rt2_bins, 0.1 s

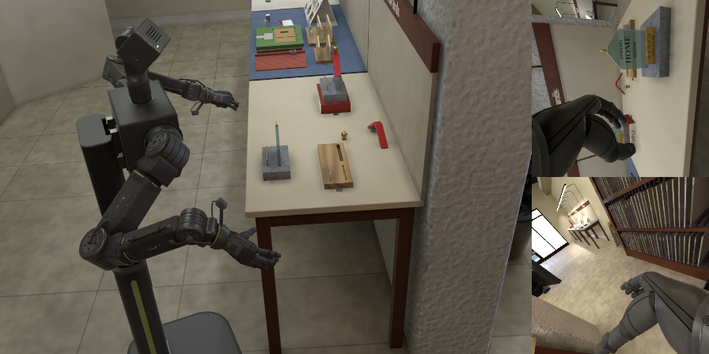R 233 -512 314, 79 39 -47, 27 -91 -30, 81, tips 13 -10 103, 18 89 104, 3 90 105, -11 90 102, -24 88 86. L 441 490 206, 49 57 -66, -78 63 -3, 32, tips 12 -17 105, 20 -62 105, 6 -61 106, -8 -33 55, -18 -33 50. Base. Camera -83 -1563 1246, 25 79 -55, 93 -35 -7

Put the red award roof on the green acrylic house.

0 128 128 128 128 128 128 0 128 128 128 128 128 128 128 128 128 128 128 128 128 128 128 128 128 128 128 128 128 155 128 128 128 128 128 128 128 128 128 128 128 128 128 128 128 127 146 120
